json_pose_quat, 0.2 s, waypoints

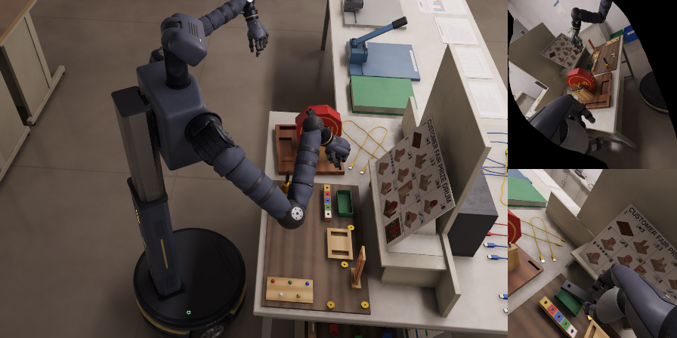R 536 -254 254, 3 -2 -100, 95 -30 3, 6, tips 15 32 124, 16 60 125, 7 45 64, -10 42 57, -22 41 52. L 553 446 298, -4 -4 -100, -9 100 -4, 15, tips 15 -26 124, 15 -69 126, 7 -44 74, -10 -40 66, -22 -39 59. Base. Camera -324 -1239 1535, 32 61 -73, 89 -45 2
{"right": {"position": [0.536, -0.254, 0.254], "rotation": [0.016, 0.806, 0.591, 0.007], "gripper": 0.006, "thumb": [0.015, 0.032, 0.124], "index": [0.016, 0.060, 0.125], "middle": [0.007, 0.045, 0.064], "ring": [-0.010, 0.042, 0.057], "little": [-0.022, 0.041, 0.052]}, "left": {"position": [0.553, 0.446, 0.298], "rotation": [0.023, 0.044, -0.999, 0.019], "gripper": 0.015, "thumb": [0.015, -0.026, 0.124], "index": [0.015, -0.069, 0.126], "middle": [0.007, -0.044, 0.074], "ring": [-0.010, -0.040, 0.066], "little": [-0.022, -0.039, 0.059]}, "base": [0.000, 0.000, 0.000]}

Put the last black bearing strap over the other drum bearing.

{"right": {"position": [0.545, -0.233, 0.250], "rotation": [0.027, 0.761, 0.648, 0.005], "gripper": 0.000, "thumb": [0.016, 0.039, 0.122], "index": [0.016, 0.055, 0.124], "middle": [0.007, 0.044, 0.065], "ring": [-0.011, 0.042, 0.057], "little": [-0.021, 0.041, 0.052]}, "left": {"position": [0.553, 0.446, 0.297], "index": [0.014, -0.068, 0.126], "little": [-0.021, -0.039, 0.059]}}
